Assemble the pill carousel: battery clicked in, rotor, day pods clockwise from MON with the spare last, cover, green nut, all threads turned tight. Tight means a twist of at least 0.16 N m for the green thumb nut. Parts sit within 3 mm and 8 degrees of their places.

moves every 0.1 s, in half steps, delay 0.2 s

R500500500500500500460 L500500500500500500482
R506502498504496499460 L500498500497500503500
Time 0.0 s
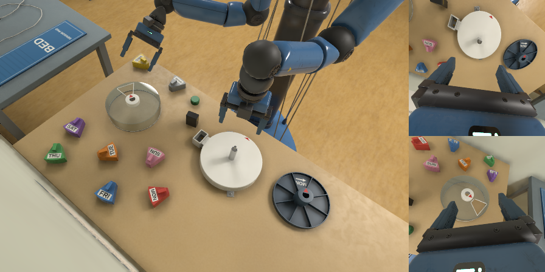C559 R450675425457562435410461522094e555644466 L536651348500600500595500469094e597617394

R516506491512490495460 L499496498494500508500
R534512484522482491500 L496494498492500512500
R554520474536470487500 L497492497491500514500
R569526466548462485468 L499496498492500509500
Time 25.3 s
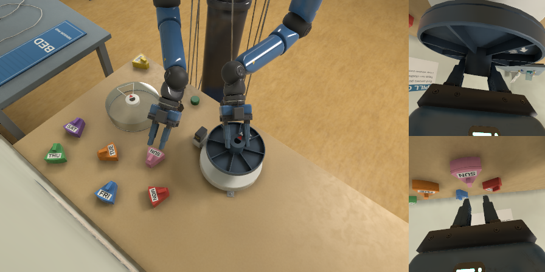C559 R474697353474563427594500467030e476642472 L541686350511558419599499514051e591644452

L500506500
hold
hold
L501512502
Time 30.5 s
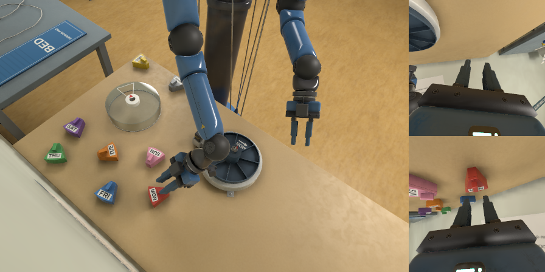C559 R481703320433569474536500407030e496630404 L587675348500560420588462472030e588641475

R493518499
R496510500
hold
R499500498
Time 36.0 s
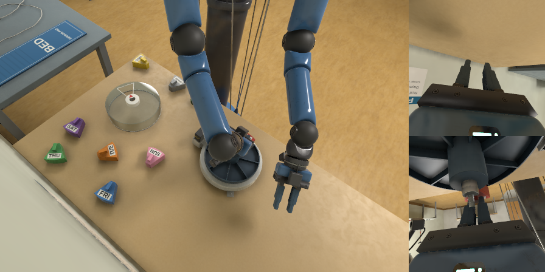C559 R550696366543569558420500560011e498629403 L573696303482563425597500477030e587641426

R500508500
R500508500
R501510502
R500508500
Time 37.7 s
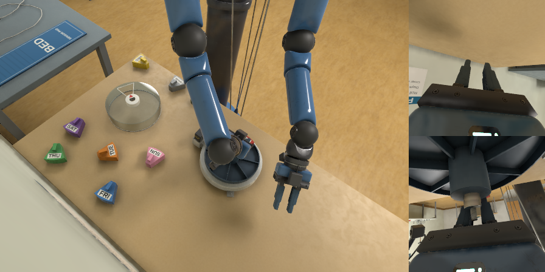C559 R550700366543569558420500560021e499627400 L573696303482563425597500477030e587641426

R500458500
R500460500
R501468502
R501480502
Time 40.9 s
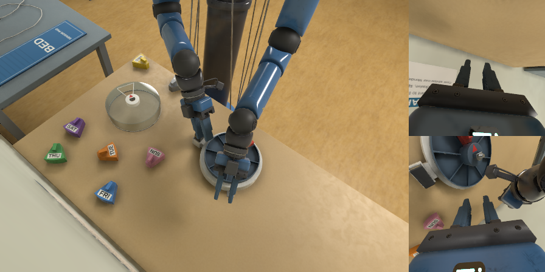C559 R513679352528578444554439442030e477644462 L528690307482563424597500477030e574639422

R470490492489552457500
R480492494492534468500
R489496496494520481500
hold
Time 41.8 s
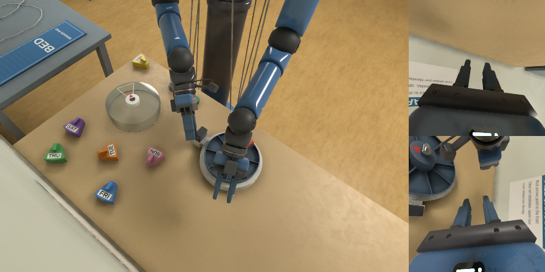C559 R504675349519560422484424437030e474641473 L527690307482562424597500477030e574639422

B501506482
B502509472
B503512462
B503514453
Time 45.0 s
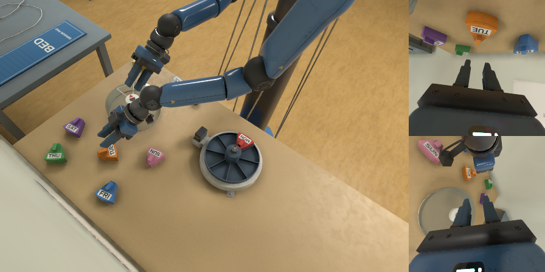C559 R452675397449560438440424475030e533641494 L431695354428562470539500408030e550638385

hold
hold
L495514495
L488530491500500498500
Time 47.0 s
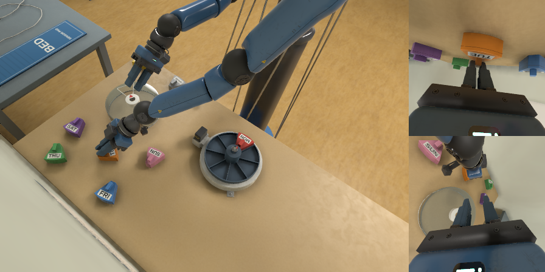C559 R451675397449560438440424475030e533641494 L425710353429564471538500407011e534630381

hold
hold
L500500502
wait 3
R503504515506500499500 L500494500
R509510535515500497500 L500486500
R517518563526500494500 L506476499500502502500
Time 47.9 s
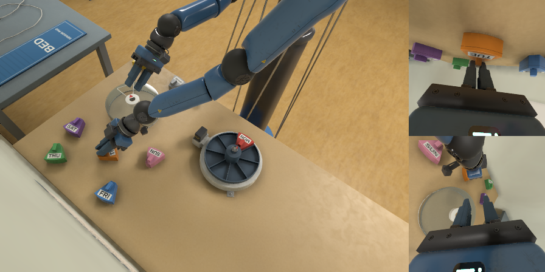C559 R452675397449560438440424475030e533641494 L425710353429564471538500407011e534630381

R521524589537502490500 L517468498500504500500
R527528608545506490500 L536462496500512500500
R528532621550508489500 L555460494500520500500
R530532623552512489500 L575460492500528502500
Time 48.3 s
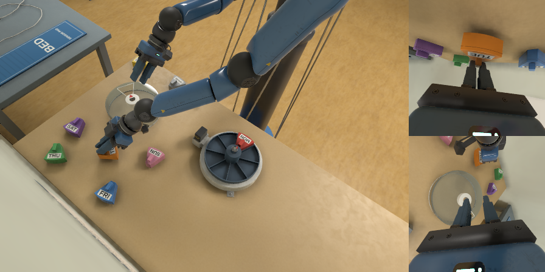C559 R455679410452573451437433461030e537640497 L426706353428564472537500407011e540634382

R529530625552514489500 L590458491500532502500
R529530627552516489500 L600456492500536500500
R529528629551520491500 L605454491498538500500
R529526629551522493500 L607454491498540502500
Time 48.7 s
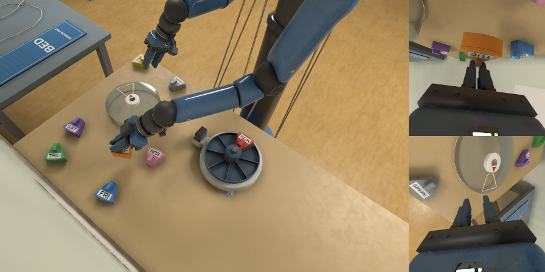C559 R461686437457589486428457446030e543637502 L442696351424564487518501402011e561642383

R529526627550524495500 L607454491500540502500
R531524628550526497500 L609456489500540500500
R529522625549528499500 L607456489500538498500
R528520615545526500500 L601460490500536498500
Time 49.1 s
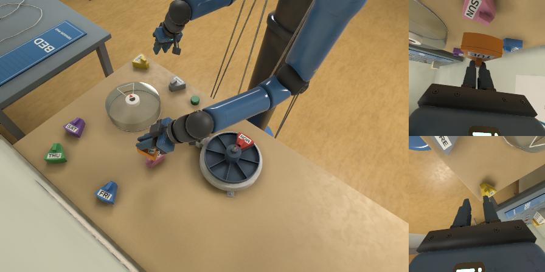C559 R468692465463589527418482446030e547635504 L466685349423563510488500401011e578644387

R525516600538524502500 L590466489500532498500
R518510574528518504500 L565476492500522500500
R510506545518512502500 L540488495500514498500
R505502522 L519496496
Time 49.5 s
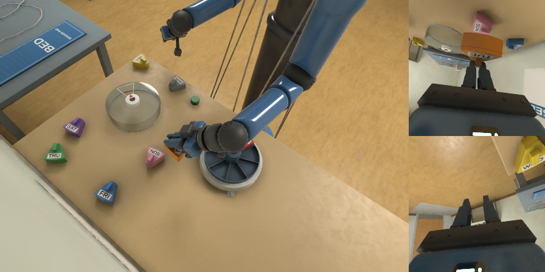C559 R474697491472575560408498460030e551634503 L488676347428563530461499408011e582644391

R501500506502502500500
R498500500 L500500498500500500500
hold
hold
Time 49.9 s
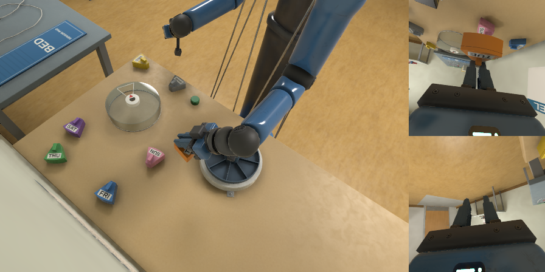C559 R476697497475570567406500465030e553634501 L494674347431563535455500411011e582644390

hold
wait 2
R498500502
hold
L500500500
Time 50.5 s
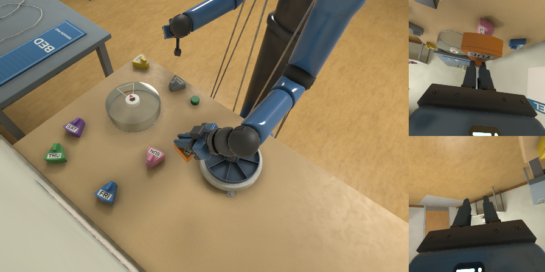C559 R475698497475570567406500465030e553634501 L494674347430563535455500411011e582644390

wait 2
B499499503
B498496512
B495491525
B493486538
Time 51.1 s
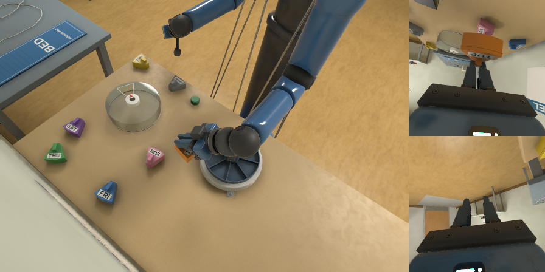C559 R475698496475570567406500465030e553634501 L495674346430563534456500410011e582644391

L499498504 B490483549
B489480559
B488477565
B488475570
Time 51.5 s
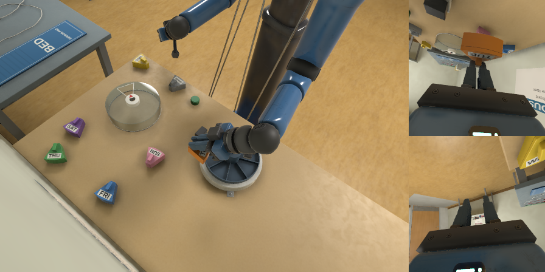C559 R468698491466570563412500453030e546634505 L507674345426563525468500405011e587644399

B487474572
B487475572
B488476570
B489478564
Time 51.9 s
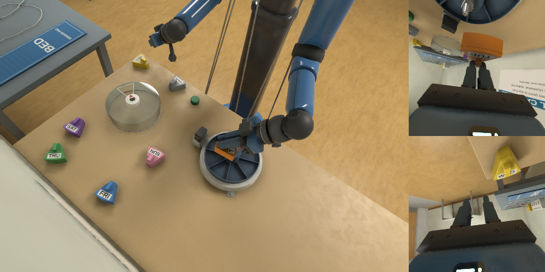C559 R458698481453570555424500435030e531634512 L527674347423563508489500401011e594644416

B490480557
B491484547
B493488536
B495492523
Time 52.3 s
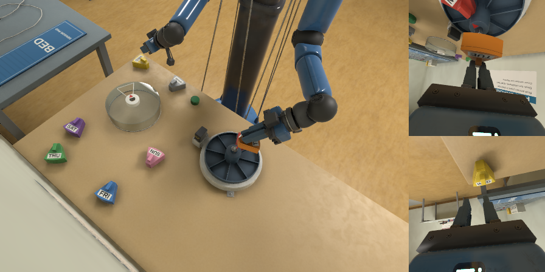C559 R450698471444570544438500422030e516634514 L545674352423563493509500400011e597644434

B498497511
hold
hold
hold
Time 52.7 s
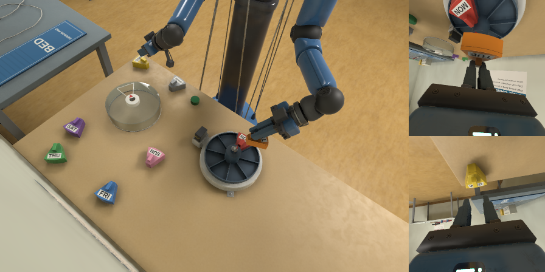C559 R449698467441570541443500418030e510634515 L550674355423563488515500401011e597644441

hold
hold
L497514503
L497532503
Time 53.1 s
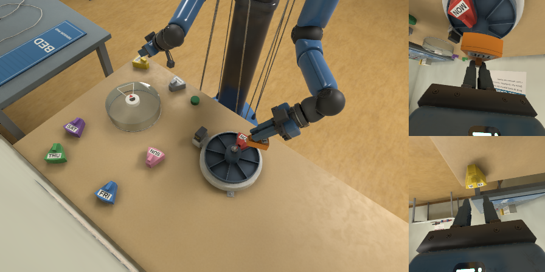C559 R449698467441570541443500418030e510634514 L550674354423563489515500401011e598644440

L498554504
L500568503
L499568501
L499558501
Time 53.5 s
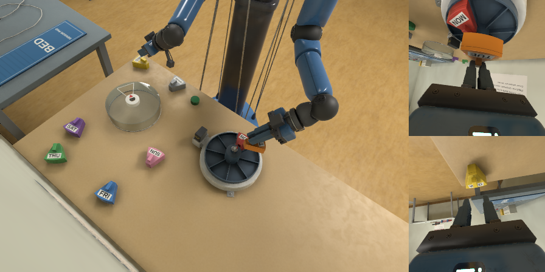C559 R449698467441570541443500418030e510634515 L550683355423563489514500401011e597644441

L499540501
L500524500
L500510500
hold
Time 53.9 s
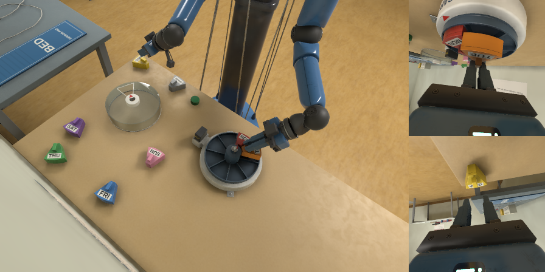C559 R449698467441570541443500418030e510634515 L549695355423563489515500401011e597644441

L500500500501500499500
hold
hold
hold
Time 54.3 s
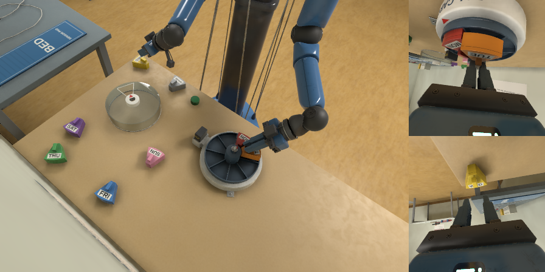C559 R449698467441570541443500418030e510634515 L549696355424563489515500401011e597644440

L501500499
L501504499
L501506499
L501508499
L500510500
L500510500
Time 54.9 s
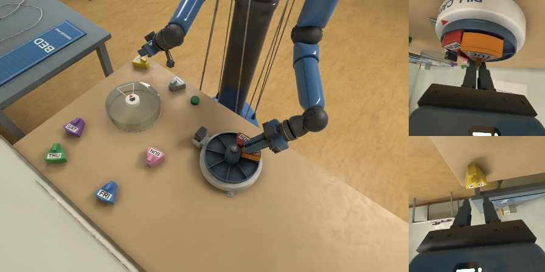C559 R449698467441570541443500418030e510634515 L550696355423563489514500401011e597644440

L501508501
L501508501
L500510500
L500510500
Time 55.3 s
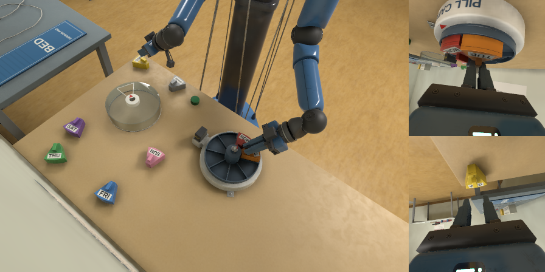C559 R449698467441570541443500418030e510634515 L550699355423563489515500401011e597644439

hold
hold
hold
R496514504 L500500500500500500510
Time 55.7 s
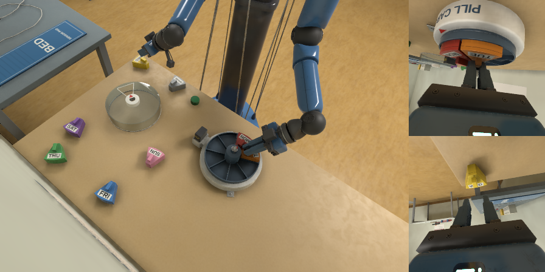C559 R449698467441570541443500418030e510634515 L550700355423563489514500401011e597644439

R488528508
R484536509
R484538509500498500500
R487536509
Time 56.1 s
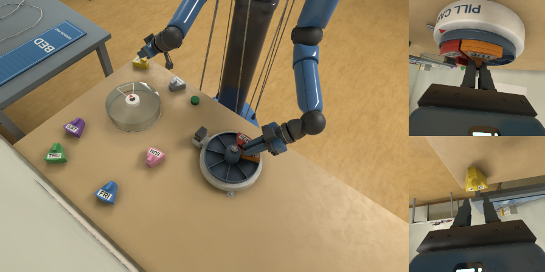C559 R447702468441570541443500418030e512634513 L550700355424563489515500401020e597644439

R490528507
R493518504
R496508504
R499504501
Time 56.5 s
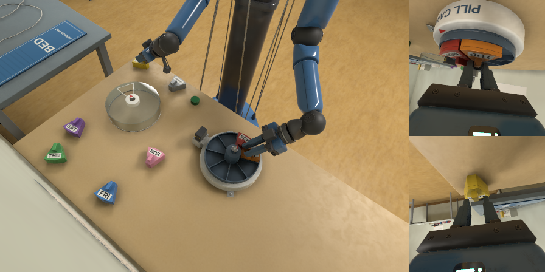C559 R444709470441569541443500418030e515635510 L550701355424563489515500401021e597644439

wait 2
R500498500500500500470
hold
R500500500
hold
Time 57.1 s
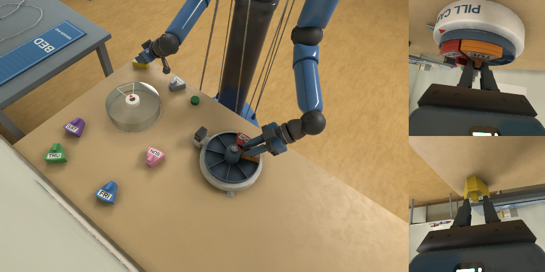C559 R444710470441570541443500417030e515635509 L550701355423563489515500401021e597644439

hold
hold
hold
hold
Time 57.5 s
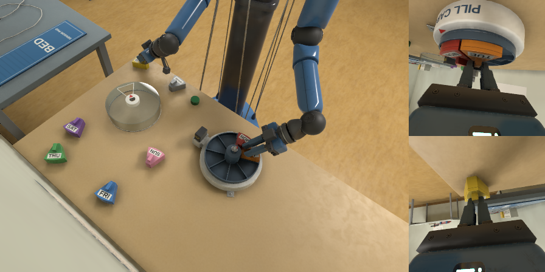C559 R444710470441570541443500418011e515635509 L550700355423563489515500401021e597644439

R499494501 L500492500
R500486500 L500484500499500499500
R506476495500496500500 L507472499496498496500
R509470486500490500500 L516464496495494491500
R520468474500480500500 L537462487487488477500
R530466459500472500500 L559464481477482464500
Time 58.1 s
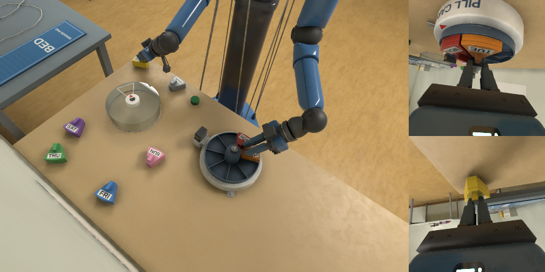C559 R444707469440570540445500417011e515635510 L550697354425565488515499401021e597644440

R538470444500464500500 L575464475468480453500
R544474435500458500500 L586466470460480447500
R550472427500452500500 L591464469453484446500
R556468422500450500500 L592462467450488445500
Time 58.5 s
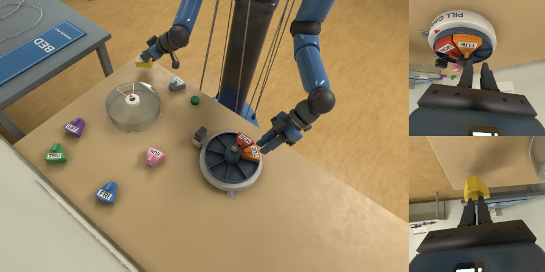C559 R451700460433569527463500407011e504633519 L563689351446578468524478406021e598644449

R562466413500444500500 L591460469448492447500
R569466404500438500500 L583460472450496451500
R574464400500436500500 L563468477459500461500
R577464397500436500500 L542478486473502473500
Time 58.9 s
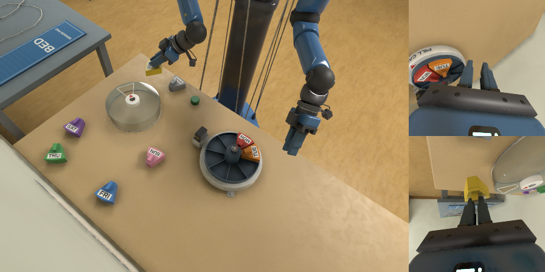C559 R463693443428569499502500400011e482632518 L582680344482574435515437424021e599642461

R578464399500436500500 L521490494486500485500
R578464399499434499500
R579464400499434499500
R582464403500434500500
